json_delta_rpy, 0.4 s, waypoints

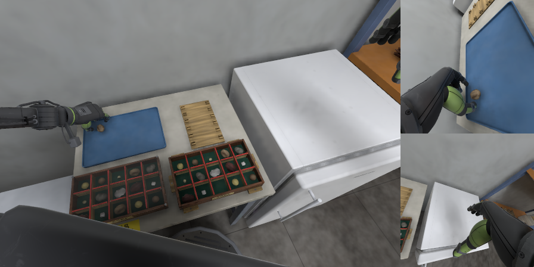R 471 -258 443, 0 0 -100, 100 0 0, 96, tips 15 -12 123, 21 106 124, 4 106 125, -13 107 122, -28 104 102. L 454 498 46, 20 28 -94, -83 56 -1, 30, tips 15 -16 125, 15 -77 126, 6 -44 74, -10 -40 66, -21 -39 59. Base. Head 12 56. Camera 92 15 657, 54 11 -83, 20 -98 0

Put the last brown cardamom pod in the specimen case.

{"right": {"position": {"x": 0.0, "y": 0.1, "z": 0.4}}, "left": {"position": {"x": -3.1, "y": 2.0, "z": -11.8}, "rotation": {"roll": -0.4, "pitch": 0.8, "yaw": -13.7}, "grip": 0.19, "thumb": {"thumb_x": 0.1, "thumb_y": -9.1, "thumb_z": -1.2}, "index": {"index_x": 0.0, "index_y": 9.8, "index_z": -1.2}, "middle": {"middle_x": 0.0, "middle_y": 0.0, "middle_z": -1.2}, "ring": {"ring_x": -0.8, "ring_y": 0.3, "ring_z": 0.0}, "little": {"little_x": 0.0, "little_y": 0.0, "little_z": -1.0}}, "base": {"forward": 0.0, "left": 0.2, "turn_left": 0.0}}
